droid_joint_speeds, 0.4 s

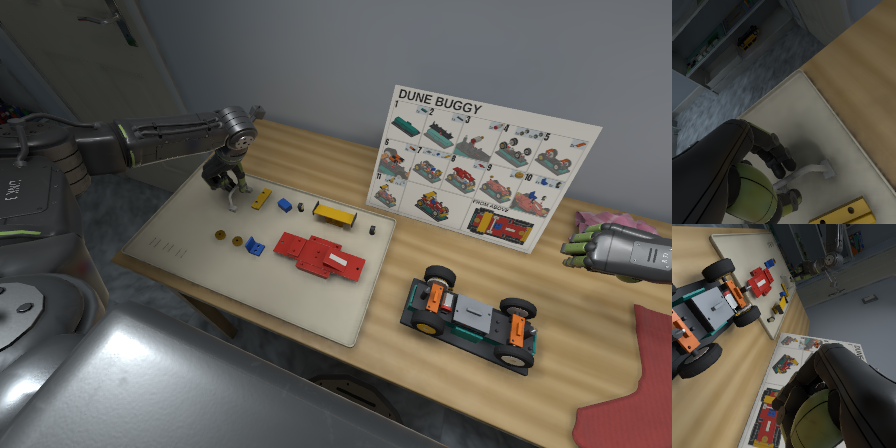R joints 40 68 -45 99 114 -55 -90, 475 -268 160, 43 17 -89, -7 99 15, 0, tips 21 44 80, 17 48 124, 6 43 75, -10 40 66, -22 39 60. L joints 70 61 -90 84 57 -86 122, 470 466 58, -1 -15 -99, 4 -99 15, 18, tips 15 -30 124, 24 -63 125, 7 -63 125, -10 -40 63, -21 -39 59. Torso joints 446. Base. Head 22 55. Camera 90 28 624, 53 22 -82, 38 -93 0

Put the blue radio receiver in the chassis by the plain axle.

[0.01, 0.00, 0.00, 0.00, 0.00, 0.00, 0.01, 1.00, 0.000, 0.000, 0.000, 0.000, 0.000, 0.000, 0.000, 0.000, 0.000, 0.000, 0.000, 0.000, 0.000, 0.000, 0.000, 0.16, 0.05, -0.07, 0.08, 0.07, -0.08, -0.02, 0.82, 0.000, 0.000, 0.000, 0.000, 0.000, 0.000, 0.000, 0.000, 0.000, 0.000, 0.000, 0.006, 0.000, 0.000, 0.000, -0.003, 0.000, 0.000, 0.000, 0.00, 0.00]
